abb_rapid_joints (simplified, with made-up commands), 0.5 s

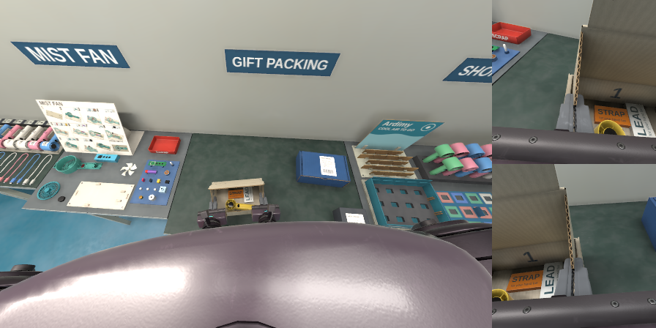R joints -9 27 -74 91 68 -16 29, 353 -104 922, 90 -3 -43, -5 -100 -3, 2. L joints -8 30 -75 93 68 -17 30, 354 114 923, 90 2 -43, 3 -100 2, 2. Torso joints 946. Base. Head -6 60. Camera 118 -6 1640, 49 -5 -87, -10 -99 0
T_ROB_R: MoveAbsJ [-8.6,27.0,-74.0,91.5,68.1,-16.4,28.7], v10, fine, tool0;
T_ROB_R: g_MoveTo 1.8;
T_ROB_L: MoveAbsJ [-7.6,29.5,-75.3,92.7,68.0,-17.1,29.9], v10, fine, tool0;
T_ROB_L: g_MoveTo 1.8;
Set_torso [945.9];
Set_base [0.0,0.0,0.0];
Set_head [-5.8,60.2];

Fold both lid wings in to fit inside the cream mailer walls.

T_ROB_R: MoveAbsJ [-8.4,22.6,-75.8,76.7,72.1,-2.1,35.3], v150, fine, tool0;
T_ROB_R: g_MoveTo 0.0;
T_ROB_L: MoveAbsJ [-8.1,23.9,-76.4,77.4,72.5,-2.4,35.9], v150, fine, tool0;
T_ROB_L: g_MoveTo 0.5;
Set_head [-5.7,60.2];
